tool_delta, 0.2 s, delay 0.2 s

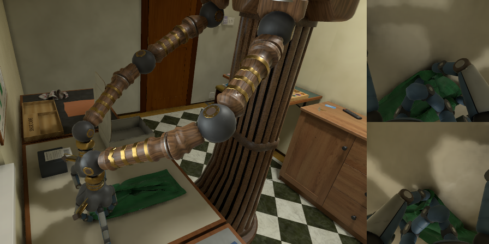R -320 787 787, 7 99 -11, 86 0 51, 1, tips 0 -6 177, 146 0 157, -1 14 179, 26 0 113. L -259 790 666, -6 99 11, -86 0 -51, 33, tips 0 26 177, 146 0 157, 0 -27 178, 26 0 113. Base. Camera 1568, 4 47 88, 100 -9 0

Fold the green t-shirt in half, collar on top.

R500500504500500500499t500506496i499500501m501490496r500500499 L500501503499500500481t500490504i500500500m500510500r500500499 B500500500
